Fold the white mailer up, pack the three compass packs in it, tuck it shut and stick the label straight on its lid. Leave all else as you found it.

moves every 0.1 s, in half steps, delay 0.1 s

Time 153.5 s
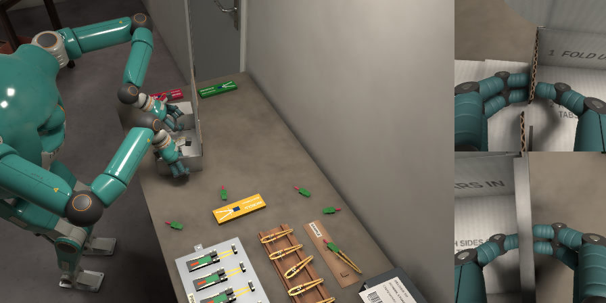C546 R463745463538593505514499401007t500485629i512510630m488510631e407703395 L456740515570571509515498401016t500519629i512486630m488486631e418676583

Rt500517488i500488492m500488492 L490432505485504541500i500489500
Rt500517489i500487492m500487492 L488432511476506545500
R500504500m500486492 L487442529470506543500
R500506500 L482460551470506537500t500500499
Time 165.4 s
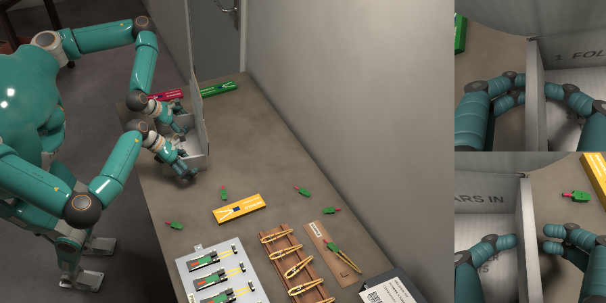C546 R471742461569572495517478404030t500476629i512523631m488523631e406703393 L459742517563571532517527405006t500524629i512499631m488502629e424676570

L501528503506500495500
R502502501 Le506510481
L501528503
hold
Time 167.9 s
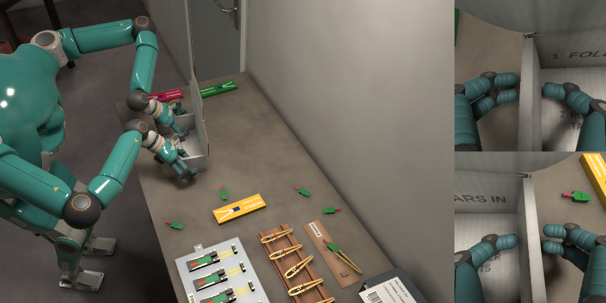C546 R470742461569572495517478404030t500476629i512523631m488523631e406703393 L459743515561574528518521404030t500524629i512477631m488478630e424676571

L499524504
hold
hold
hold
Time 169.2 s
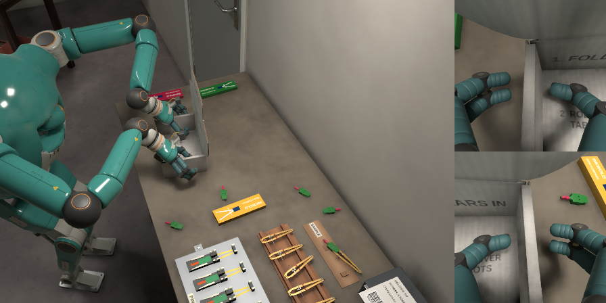C546 R471738462568574498518481404046t500468629i512531631m488531631e406700392 L459739515561575526518519404046t500532629i512469631m488469630e423673572

R490430505519496525500e504460489 L487430488473498513500
R486418498517500533500e506450494 L479418493471498520500
R486428472510502537500 L467428517475498528500
R485448447503502537500 L459446537482498532500
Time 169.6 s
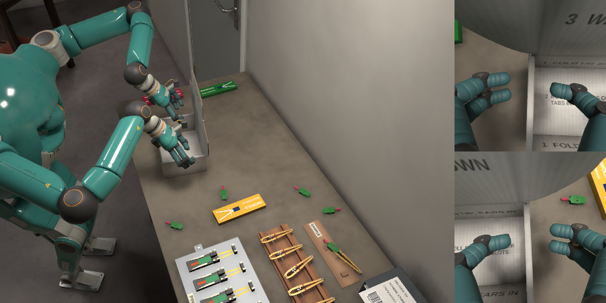C546 R467723460550586508521497402046t500468629i512531631m488531631e407690390 L454723515548587511518503402046t500532629i512469631m488469630e417664583

R487470441499500531500 L460470546487498527500
R490484446497500524500 L467486544493500523500
R496496467 L481496528498500514500
R499500489499500504500
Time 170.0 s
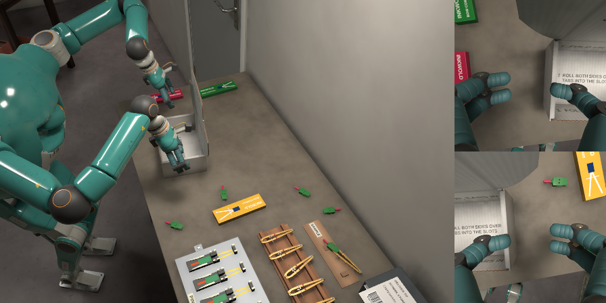C546 R465718449534594508521500402046t500468629i512531631m488531631e405686386 L447718523533594506519500402046t500532629i512469631m488469630e409661593

L500502500
hold
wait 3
R497502501
hold
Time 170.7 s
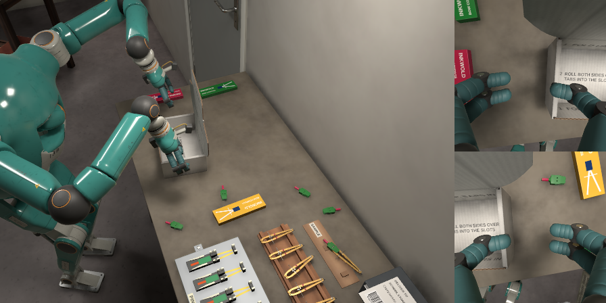C546 R465718449534594507521500402046t500468629i512531631m488531631e405686386 L447718523533594506519500402046t500532629i512469631m488469630e409661593

R500500500
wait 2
Lt500501502i500498502m500498502
Lt500509510i500489510m500489510
Lt500524516i500474516m500473516
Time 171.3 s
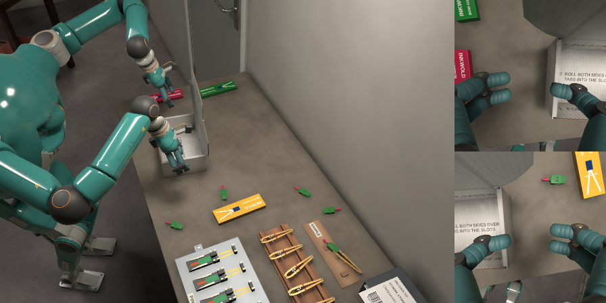C546 R464718449534594507521500402046t500468629i512531631m488531631e405686386 L447718523533594506519500402051t500535632i512466634m488466633e409661593

Lt500537514i500468514m500467514
Lt500529508i500472507m500472507
Lt500519501i500485502m500485502
Lt500509499i500490500m500490500
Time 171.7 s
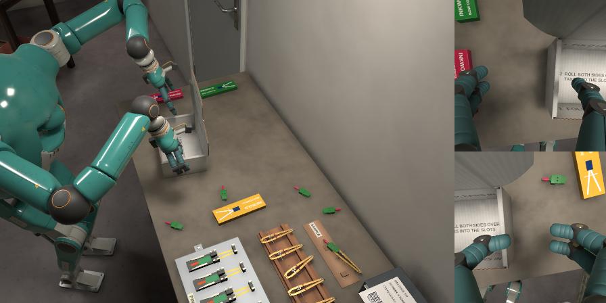C546 R464718449534594507521500402046t500468629i512531631m488531631e405686386 L447718523533594506519500402122t500570647i512431647m488431647e409661593

Li500495499
hold
Rt500498502i500502502m500502502
Rt500491510i500511510m500511510
Rt500477516i500527516m500527516
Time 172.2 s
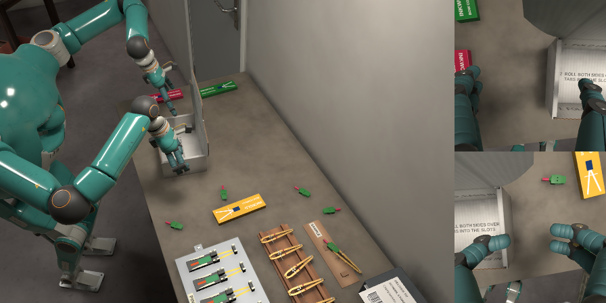C546 R464718449534594507521500402051t500465632i512534634m488534634e405686386 L447718523533594506519500402126t500575646i512427647m488426647e409661593

Rt500464514i500532514m500532514
Ri500528507m500528507
Rt500481501i500515502
Rt500490498i500510499m500510499
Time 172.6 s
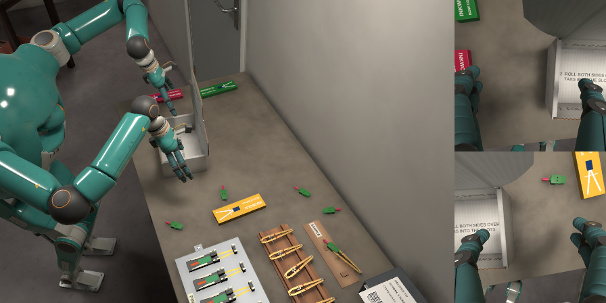C546 R464718449534594507521500402121t500430647i512569647m488569647e405686386 L447718523533594506519500402126t500575646i512426646m488426647e409661593

Rt500495499
hold
hold
R505500485499502502500t500511500i500491500m500491500 L496500511499500504500t500491500i500509500m500509500
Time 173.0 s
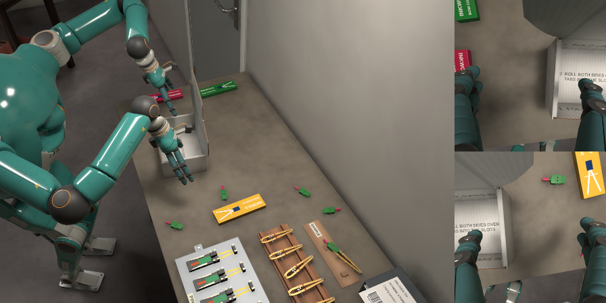C546 R464718449533594507521500402126t500425646i512573646m488573646e405686386 L446719523533594506519500402126t500575646i512427647m488426647e409661593

R508498467500504506500t500512500i500488500m500488500 L490500524498498506500t500488500i500512500m500512500
R512496454500506508500t500511500i500488500m500488500 L487500534498496508500t500489499i500512500
R515496444499508510500t500508500i500489500m500489500 L486498539496496511500t500491499i500511500m500509499
R517496440498508512500t500506500i500489500m500489500 L482498545496496513500t500493500i500511500m500510499
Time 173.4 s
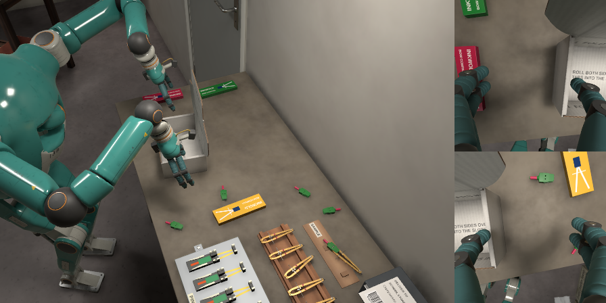C546 R467718438527596505516501401102t500439646i512558647m488558647e404685383 L444718531525597505521499402103t500561645i512442647m488440647e404661599

R517496438498508512500t500506500i500488500m500488500 L481500548496496511500t500494500i500511500m500510499
R517494438499508510500t500506499i500489500m500489500e493484487 L480500550496498511500t500494500i500511500m500511500
R517494438499508510500t500507499i500488500m500489500e495482490 L482500551496496513500t500493500i500511500m500512500
R517496438498508512500t500507500i500495500m500495500 L483500549498496514500t500493500i500510500m500512500
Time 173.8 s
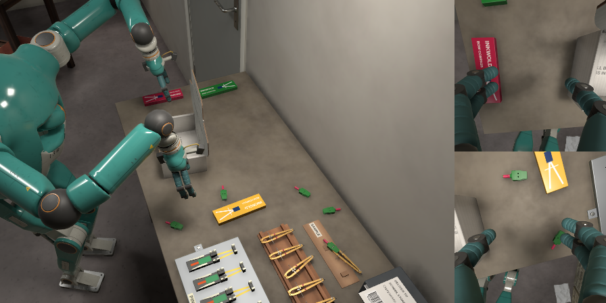C546 R470717426520598504511502401083t500446646i512546647m488546647e402682380 L440718541517598503524499403085t500555646i512453647m488452647e395660606

R519496439496510511500t500508500i500495500m500495500 L483502549498496514500t500492500i500505500m500505500
R517496438497510510500t500509500i500496500m500496500 L483510547496496511500t500492500i500504500m500505500
R517496438499508510500t500502500i500499500m500499500 L484516545496496511500t500491500i500502500
R518496436499508510500t500501500i500496500m500496500 L483526541496496511500t500499500i500504500m500504500
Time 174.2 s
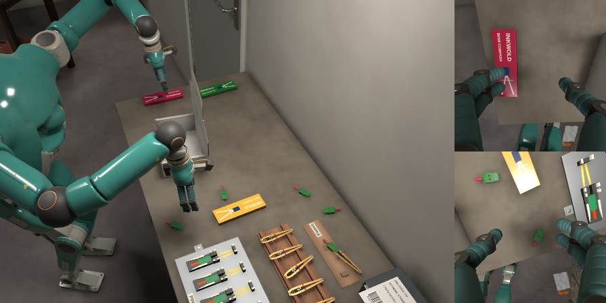C546 R473716412511599502504501400070t500455646i512541647m488542647e402680380 L436720551508600501527499404069t500545646i512459647m488459647e387660612

R517496438496508511500t500501500i500499500m500498500 L486532538499498510500t500489499i500512499m500512499
R517496440496508511500t500504500 L487536534500498508500t500498500i500502500m500502500
R517494445499508510500t500505500 L489534528498498506500t500487498i500506499m500507499
R513496452500506508500i500497500m500497500 L491528522498498506500t500502500i500494500m500494500
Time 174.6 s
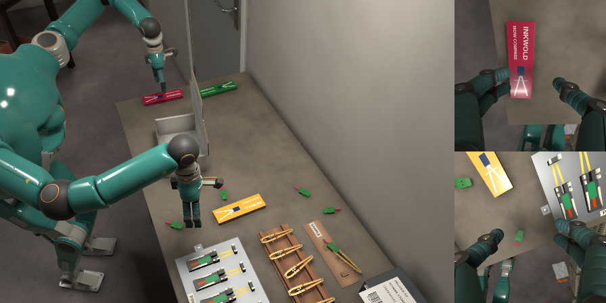C546 R477715398503600501498501400066t500457646i512540647m488540647e405676384 L433728558501600499529499404056t500539645i512465646m488465646e382660614

R509498463498504506500t500508499i500493499m500493499 L493522517
R506500481t500501500i500500499m500501500 L498512508
R502498494i500502500m500502500 L499502502500500500500
L500500500
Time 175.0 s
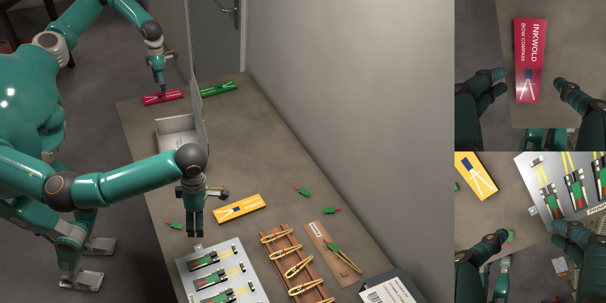C546 R478714393500600500496500400060t500460645i512538646m488538647e406675386 L432731561499600499529499404063t500541645i512461646m488460646e381661615

Rm500502500
L500504500
L502522501
L502540501499500502500
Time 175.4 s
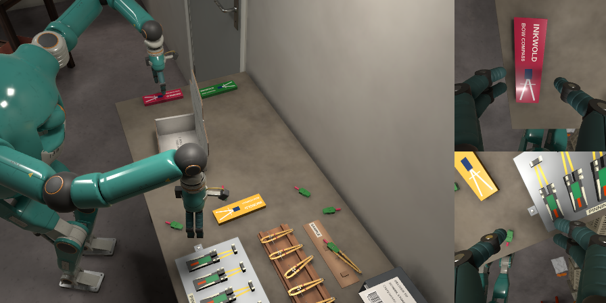C546 R478714393500600500496500400063t500459646i512540647m488540647e406675386 L433733561500600499529499404063t500541645i512461646m488460646e381661615

L499546502
L499544502
L500538500
L500530500e508500496
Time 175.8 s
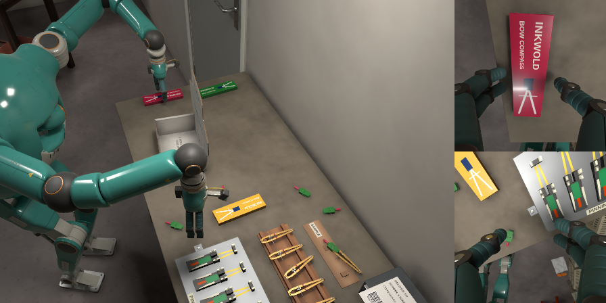C546 R478715393500600500496500400063t500459646i512540647m488540647e406675386 L433743561498600498529499404063t500541645i512461646m488460646e383664615

L500518500e505500497
hold
hold
hold
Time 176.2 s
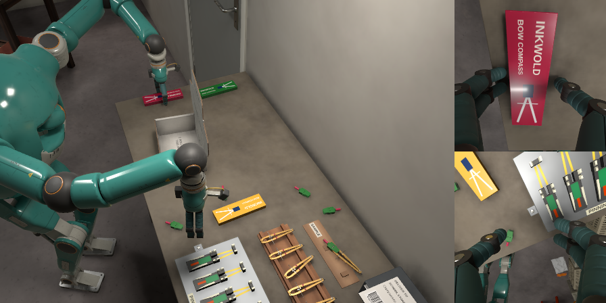C546 R478714393500600500496500400063t500459646i512540647m488540647e406675386 L433745561499600498529499404063t500541645i512461646m488460646e384664614

Lt500496500i500504500m500504500
Lt500488500i500512500m500512500
Lt500488500
Lt500488500i500512500m500512500
Lt500499500i500501500m500501500
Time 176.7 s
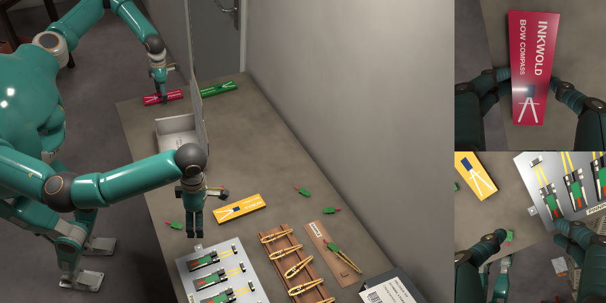C546 R478714393500600500496500400063t500459646i512540647m488540647e406675386 L433744561499600498529499404046t500532646i512469647m488469647e384664614

Lt500493498i500504499m500503499
Lt500488496i500508498m500507498
Lt500486496i500510498m500509498
Lt500485496i500512497m500512497
Lm500512498
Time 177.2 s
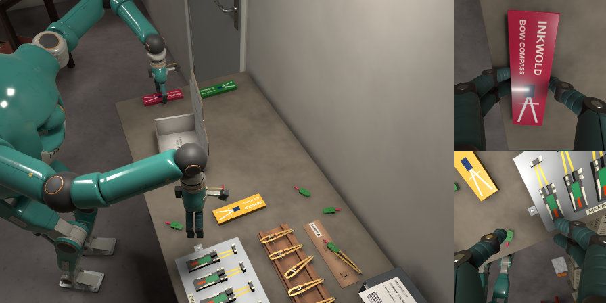C546 R478715393500600500496500400063t500459646i512540647m488540647e406675386 L433745561499600498529499404045t500531645i512469646m488469646e384664614

hold
hold
L500474500
L500444500
L502420501
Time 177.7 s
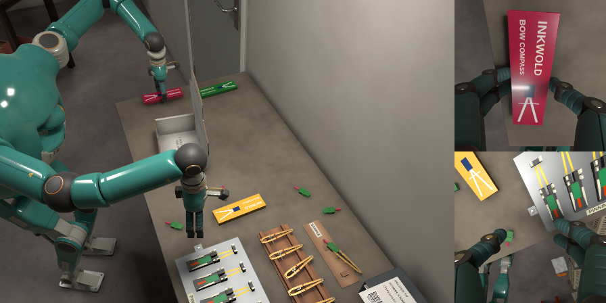C546 R478715393500600500496500400063t500459646i512540647m488540647e406675386 L433739561499600498529499404045t500531645i512469646m488469646e382663615

L501408498500502500500
L502406486500512500500
L506414475500526500500
L508442461500540500500
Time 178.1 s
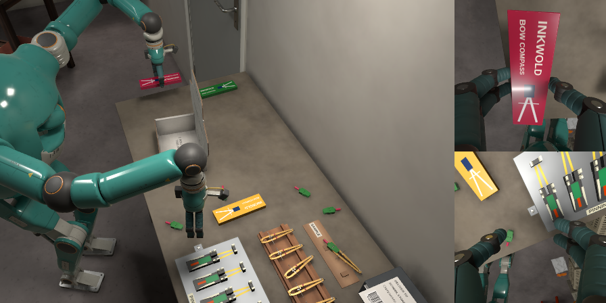C546 R478714393500600500496500400063t500459646i512540647m488540647e406675386 L433719558499600499519499402045t500531645i512469646m488469646e382659614

L509472450501552503500e543496478
L510490447502556501500e546498475
L509498444500556500500e544500474
L509502446500554500500
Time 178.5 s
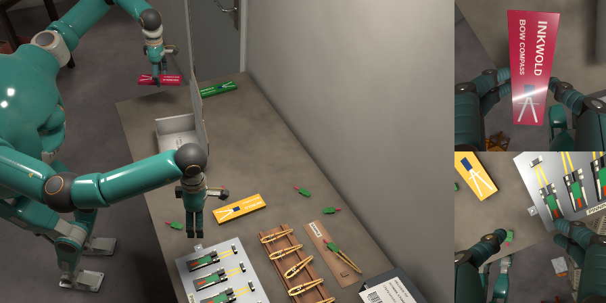C546 R478715393500600500496500400063t500459646i512540647m488540647e406675386 L435715547499600500478499402045t500531645i512469646m488469646e391659609

L510500447500554500500
L509502446498556499500
L509502446498556499500
L510500447500554500500
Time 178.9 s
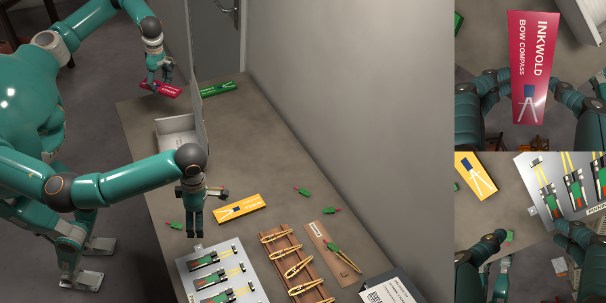C546 R478714393500600500496500400063t500459646i512540647m488540647e406675386 L436715535499600500439499421045t500531645i512469646m488469646e401660602

L510500447500554500500
L509502446500556500500
L509502444500556500500
L515504433500554500500e545504445
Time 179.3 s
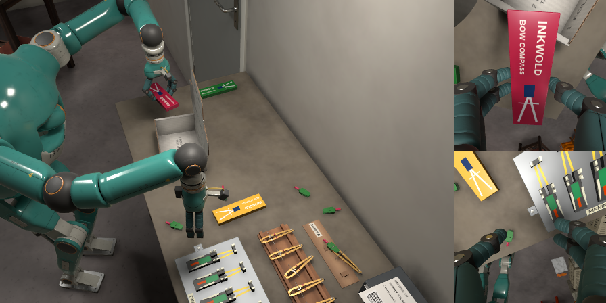C546 R478714393500600500496500400063t500459646i512540647m488540647e406675386 L438715523499600500412499453045t500531645i512469646m488469646e410662593

L520506422498550499500e548504435
L528508412498536499500e549506423
L535512408500520500500
L538512405
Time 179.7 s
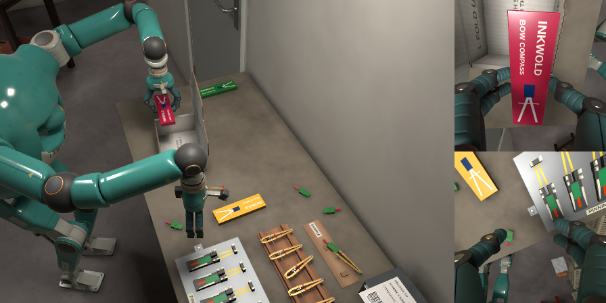C546 R478714393500600500496500400063t500459646i512540647m488540647e406675386 L444717504499600500402499479045t500531645i512469646m488469646e421664576

L538514407
L534512418
L527510435
L515504465
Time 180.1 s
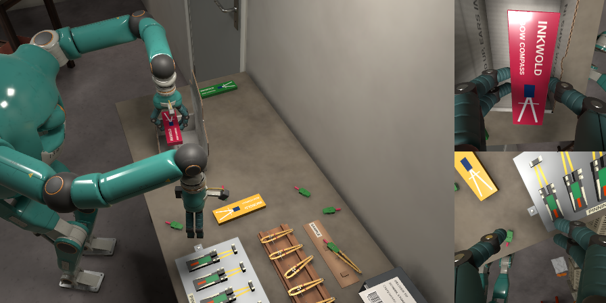C546 R478715393500600500496500400063t500459646i512540647m488540647e406675386 L450720486498600500402499480044t500531645i512469646m488469646e427667557

L505500489
hold
hold
L508522502500502500500
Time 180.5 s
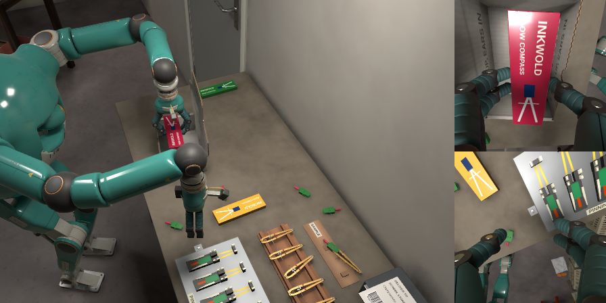C546 R478714393500600500496500400063t500459646i512540647m488540647e406675386 L451720484499600500402499480044t500531645i512469646m488469646e427667556

L515544505
L513560504
L510566503
L504568501
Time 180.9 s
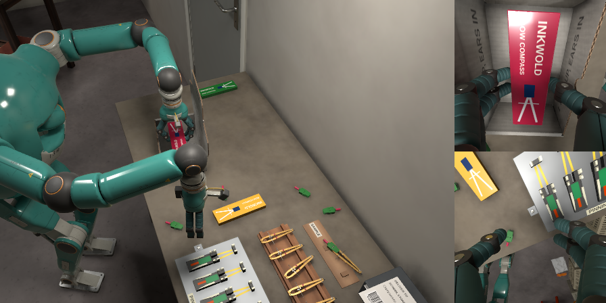C546 R478715393500600500496500400063t500459646i512540647m488540647e406675386 L454732485499600500402499480044t500531645i512469646m488469646e428673556

L502560501
L500544500
L500530500
L500516500
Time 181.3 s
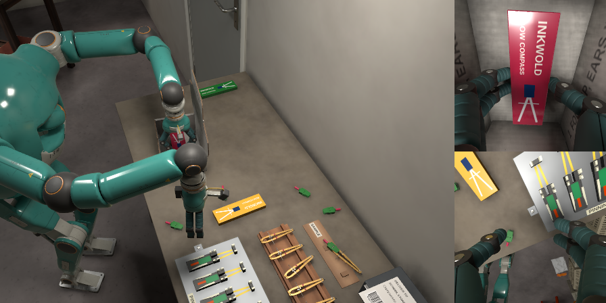C546 R478715393500600500496500400063t500459646i512540647m488540647e406675386 L454743485499600500402499480044t500531645i512469646m488469646e428679555

hold
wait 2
Lt500493499i500506499m500506499
Lt500499500i500501500m500501500
Lt500501500i500498500m500498500
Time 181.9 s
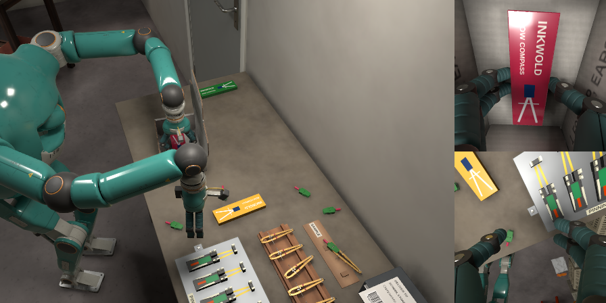C546 R478714393500600500496500400063t500459646i512540647m488540647e406675386 L454743485499600500402499480045t500531645i512469646m488469646e428679555

Lt500502500i500497500m500497500
Lt500503500i500496500m500496500
hold
Li500499500
Lt500502500
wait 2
L496468499
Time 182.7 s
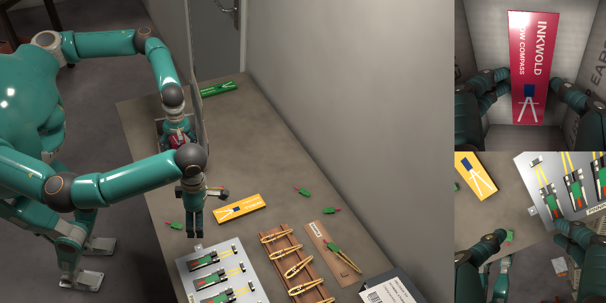C546 R478715393500600500496500400063t500459646i512540647m488540647e406675386 L454743485499600500402499480054t500536645i512465647m488465647e428679555

L490434499e499460504
L488412498e497448503
L484408505e493448510
L475420532
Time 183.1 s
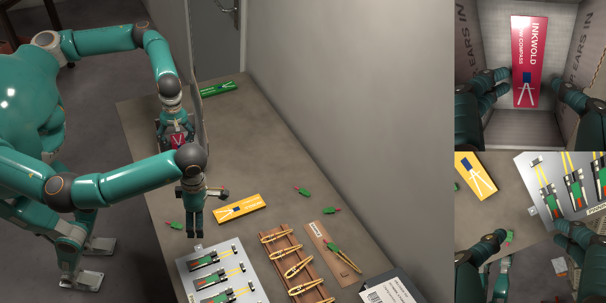C546 R478714393500600500496500400063t500459646i512540647m488540647e406675386 L452728485499600500402499481054t500536645i512465647m488464647e427669557

L465446565
L459470586
L460482586
L475492553
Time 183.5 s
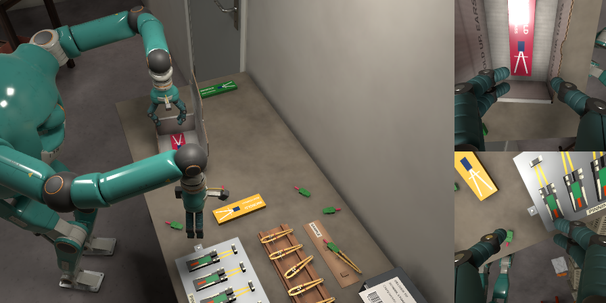C546 R478715393500600500496500400063t500459646i512540647m488540647e406675386 L445718500499600500402499481054t500536645i512465647m488464647e421664574

L491498516
hold
hold
L487494542500494500500t500504500i500496500m500496500
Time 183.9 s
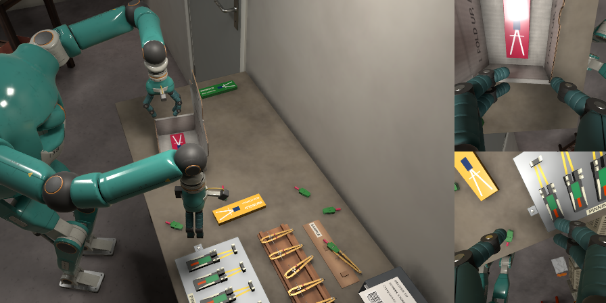C546 R478715393500600500496500400063t500459646i512540647m488540647e406675386 L442717504499600500402499481054t500536645i512465647m488464647e420664576

L471490585500486500500t500505500i500495500
L471492600500470500500m500496500
L480496597500454500500
L488500591499446502500
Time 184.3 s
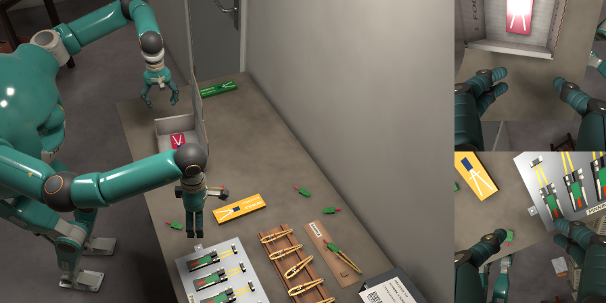C546 R478714394500600500496500400063t500459646i512540647m488540647e406675386 L438716522500600500407499464063t500541645i512461647m488461647e409663594

L494500586499444502500e441486555
L499500584502444501500
L506502580502444501500
L518504575500444500500
